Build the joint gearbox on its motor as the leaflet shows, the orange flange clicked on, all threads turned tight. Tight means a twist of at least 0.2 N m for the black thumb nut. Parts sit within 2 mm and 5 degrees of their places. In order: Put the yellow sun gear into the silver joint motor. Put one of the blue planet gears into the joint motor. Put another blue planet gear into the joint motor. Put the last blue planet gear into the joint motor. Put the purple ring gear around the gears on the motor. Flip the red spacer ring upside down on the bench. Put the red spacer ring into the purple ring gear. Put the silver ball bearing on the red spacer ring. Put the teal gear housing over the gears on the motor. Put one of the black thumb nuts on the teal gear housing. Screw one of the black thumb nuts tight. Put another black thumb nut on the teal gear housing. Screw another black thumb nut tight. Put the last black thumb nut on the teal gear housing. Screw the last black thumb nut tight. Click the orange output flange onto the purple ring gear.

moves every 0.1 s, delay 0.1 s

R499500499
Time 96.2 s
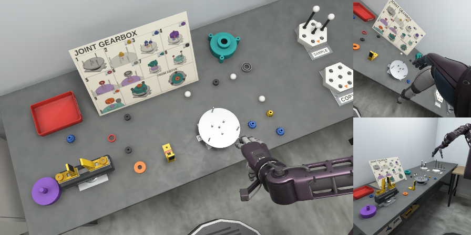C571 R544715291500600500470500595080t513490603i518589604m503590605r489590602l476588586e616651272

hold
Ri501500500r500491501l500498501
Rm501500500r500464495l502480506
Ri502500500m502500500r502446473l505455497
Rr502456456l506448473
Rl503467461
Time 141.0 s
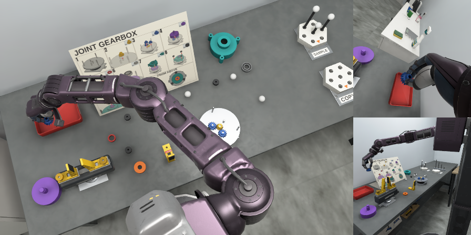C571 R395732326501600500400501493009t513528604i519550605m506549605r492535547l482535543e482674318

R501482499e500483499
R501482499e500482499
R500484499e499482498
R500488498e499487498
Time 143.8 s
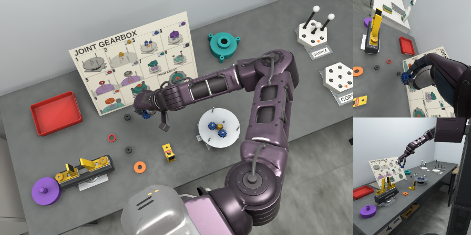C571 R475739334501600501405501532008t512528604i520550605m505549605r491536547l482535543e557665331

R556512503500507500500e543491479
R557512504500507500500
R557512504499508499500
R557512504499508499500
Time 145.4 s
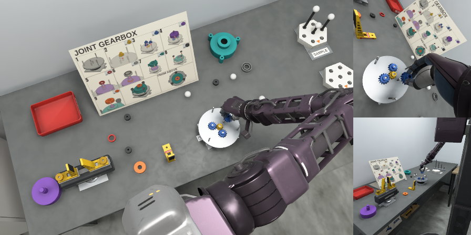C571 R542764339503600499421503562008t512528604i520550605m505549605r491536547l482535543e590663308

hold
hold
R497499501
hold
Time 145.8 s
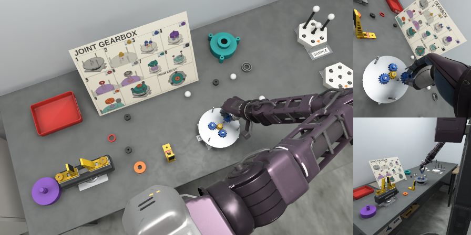C571 R542763339503600499421503562008t513529604i520550605m505549605r491536547l482535543e590663308

R498499501
hold
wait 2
R496501502
R495503504t500510497
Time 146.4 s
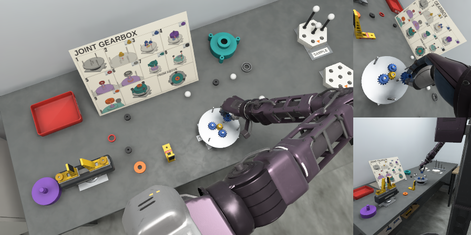C571 R542763340503600499421503562008t513529604i520550605m505549605r491536547l482535543e590663309

R495509503
R497514502
R498517500
R498517500
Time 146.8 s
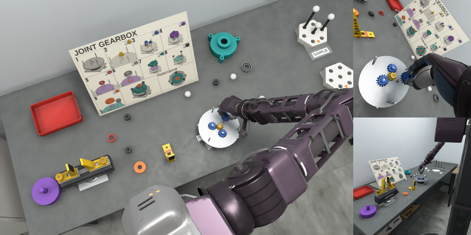C571 R540767341503600499421503562008t513529604i520550605m505549605r491536547l482535543e588666309

R499514499
R499510499
R499507499
R499504500
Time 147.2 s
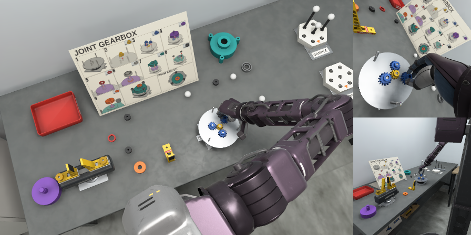C571 R540773341503600499421503562008t513529604i520550605m505549605r491536547l482535543e587672308

R499502501
R498501501
hold
R498500499
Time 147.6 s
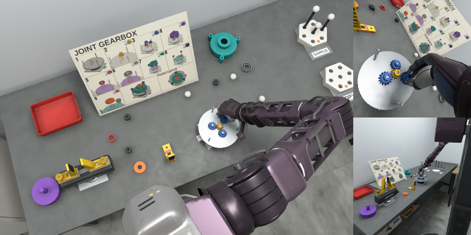C571 R540774341503600499421503562008t512528604i520550605m505549605r491536547l482535543e586673308

R499501498
hold
R500501500
R500500501
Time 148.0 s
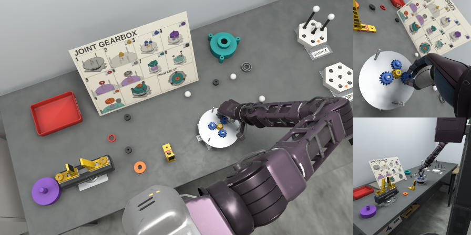C571 R540774341503600499421503562008t512528604i520550605m505549605r491536547l482535543e586674307

R499501500
R498502500
hold
hold
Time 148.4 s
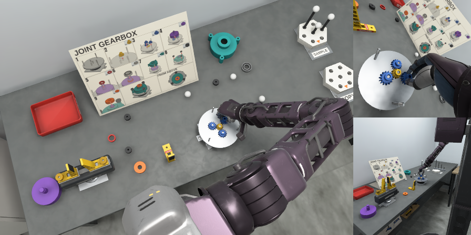C571 R540775341503600499421503562008t512528604i520550605m505549605r491536547l482535543e586675307

hold
R499501500
R499503500
R499503499
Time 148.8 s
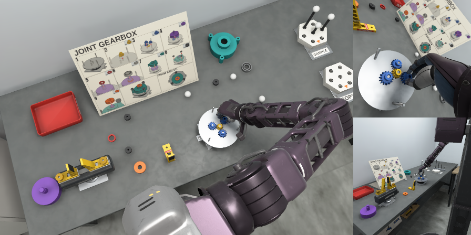C571 R540775341503600499421503562008t512528604i520550605m505549605r491536547l482535543e586675307

R498503499
R498503500
R499504500
R499504500
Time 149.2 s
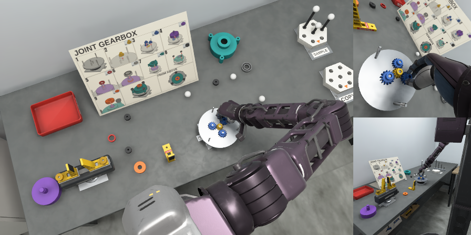C571 R540777341503600499421503562008t512528604i520550605m505549605r491536547l482535543e586676306

R499504500
Rt502510497
R499501500
R499501500
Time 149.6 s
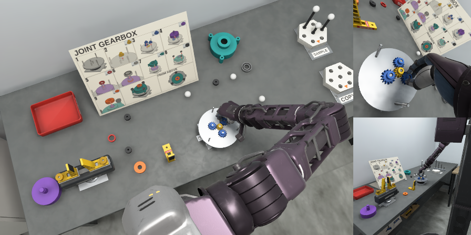C571 R540779341503600499421503562008t512528604i520550605m505549605r491536547l482535543e585678306

hold
hold
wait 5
Rt500505498i500497499m500498499
Rt499500500i500499500m500499500
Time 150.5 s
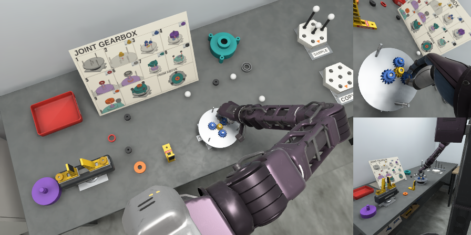C571 R540779341503600499421503562008t513528604i520550605m505548605r491536547l482535543e585678306

Rt500498500i500502500m500502500
Rt500496500i500505500m500504500
Rt500495500i500508500m500509500r500500501l500500501
Rt500495500r500500503l500500503
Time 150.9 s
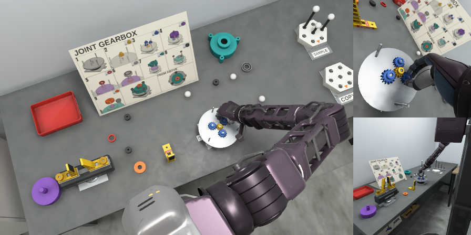C571 R540779341503600499421503562013t513525604i520552605m505550605r491536547l482535543e585678306

Rt500497500i500503501r500499503l500499502
Rr500498505l501498504
R499494499r500498504l500499503
R499485499r500500503
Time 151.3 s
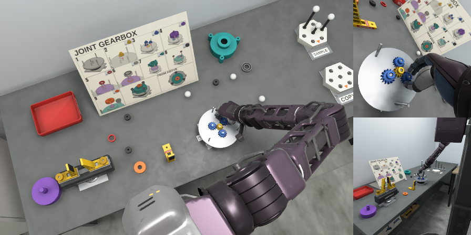C571 R540779341503600499421503562024t513521604i520558605m505558605r491535551l482534546e585678306

R499474500t500494500i500506500m500506500r500500502l500500501
R499466500r500500502l501500501
R498458500
R498453500l501500501
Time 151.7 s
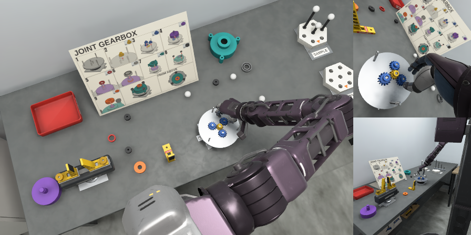C571 R540770341504600499421503562032t513517604i520562606m505562605r491534554l482533548e588670308

R499452500
R500456499
R499463499l500499501
R499471499
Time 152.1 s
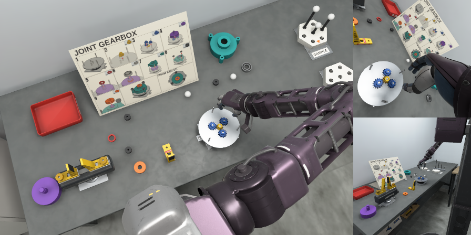C571 R540752341504600499422503562036t513515604i520564606m505564605r491534555l482533549e592654308

R499481499
R499490499
hold
hold
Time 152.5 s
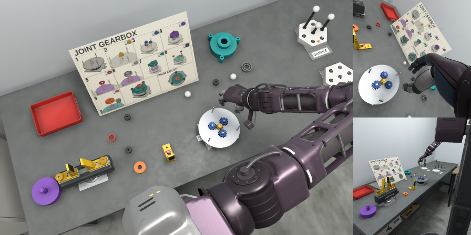C571 R540743341504600499421503562036t513515604i520564606m505564605r491534555l482532550e595648306

hold
B500500502
B500501508
B501501517
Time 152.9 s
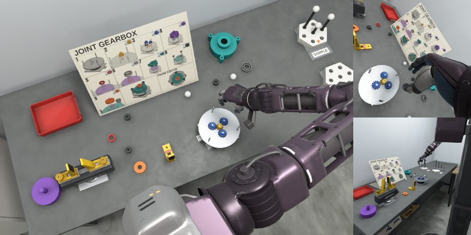C571 R540743341503600499421503561036t513515604i520564606m505564605r491534555l482532550e595648306

B501502527
B501502536
B502503544
B502503551
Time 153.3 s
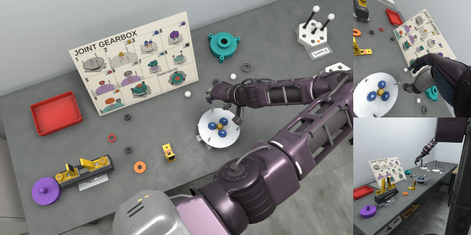C571 R528743344503600499416503554036t513515604i520564606m505564605r491534555l482532550e588648312

B502504558
B503505564
B503505569
B503505573
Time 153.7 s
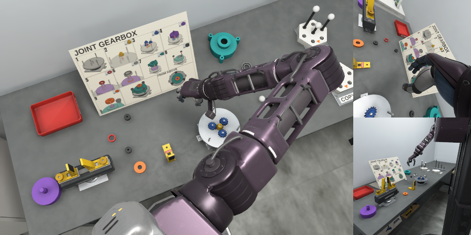C571 R504743345504600500407503538036t513515604i520564606m505564605r491534555l482532550e569648325

R499500499 B503505577
B503505578
B503506581
B503506581
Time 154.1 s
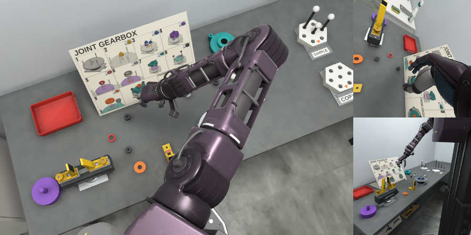C571 R473743341503600501401503515036t513515604i520564606m505564605r491534555l482532550e542648336

B503505578
B503505578
B503505575
B502505570
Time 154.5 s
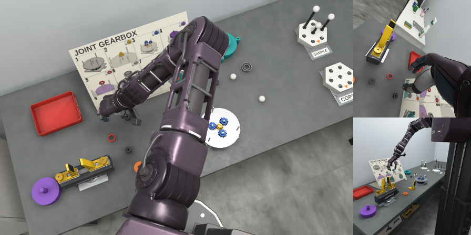C571 R443743329503600502401503491036t513515604i520564606m505564605r491534555l482532550e511648341

B502505564
B502504559
B502504553
B502503546
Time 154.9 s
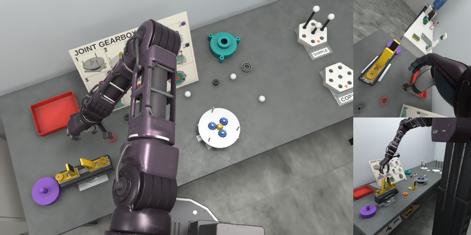C571 R422743315503600502404503472036t513515604i520564606m505564605r491534555l482532550e486648339

B502502537
B501502529
B501502519
B501501510
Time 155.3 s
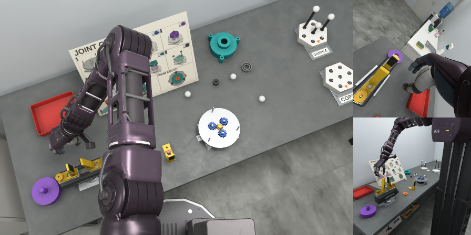C571 R412743305503600503408503462036t513515604i520564606m505564605r491534555l482532550e471648336

hold
hold
hold
R499491498500507500500
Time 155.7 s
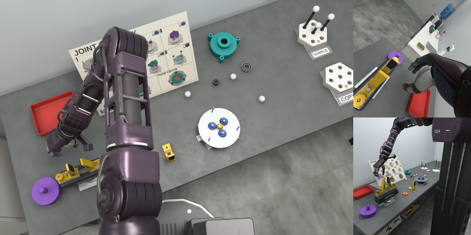C571 R411743304503600503408503461036t513515604i520564606m505564605r491534555l482532550e468648335

R497481496500515500500
R492473491500519501500
R486471487500520501500
R477475479500519500500
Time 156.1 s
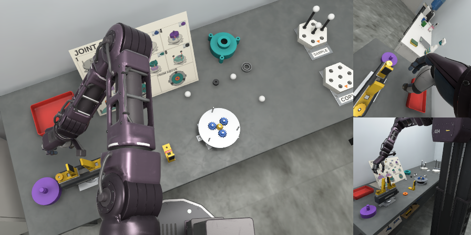C571 R409735302502600502402503480036t513515604i520564606m505564605r491534555l482532550e470646336

R468481473500519500500
R462489468500519500500
R460497466500519501500
R463510467501519501500
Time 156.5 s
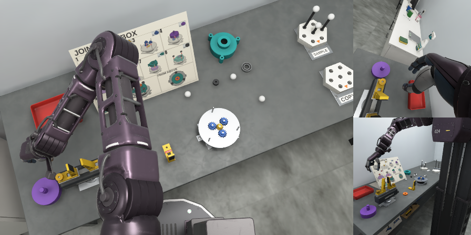C571 R396729292503600501400503507036t513515604i520564606m505564605r491534555l482532550e462651334

R466523470501519501500
R473535476501519501500
R480543482500519501500e467535472
R487549487500519501500
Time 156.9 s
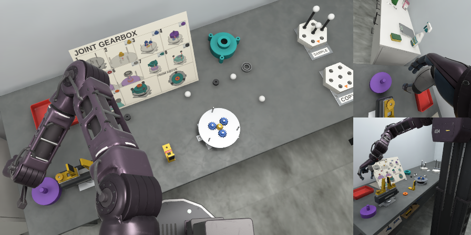C571 R384739281502600500405502533036t513515604i520564606m505564605r491534555l482532550e444667325

R491550491501519501500
R495550494501519501500
R497549496501519501500
R499545497501520501500
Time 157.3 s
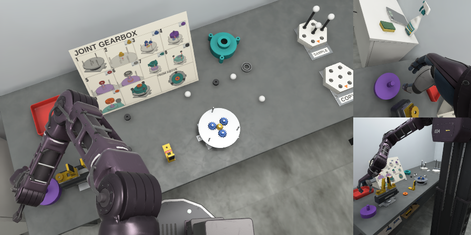C571 R380759277501600500418501557036t513515604i520564606m505564605r491534555l482532550e436681313

R500538498501518501500
R501531499501514500500e495518478
R501524500500508500500
R501514500500504501500
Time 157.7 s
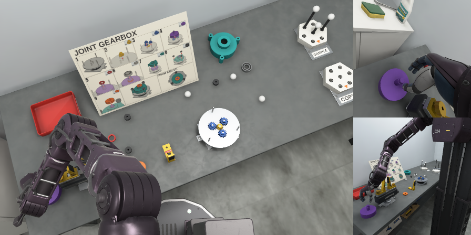C571 R379774277501600501432500574036t513515604i520564606m505564605r491534555l482532550e434692302

hold
hold
hold
hold
R501507498
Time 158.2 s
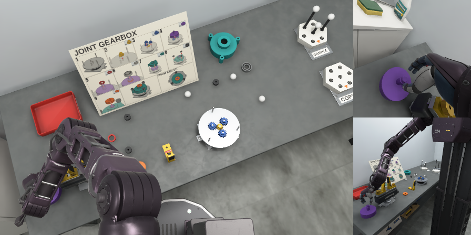C571 R380776277500600500434500575036t513515604i520564606m505564605r491534555l482532550e434694300

R501515497
R502520497
R502519498t500505500i500494500m500495500
R501516498
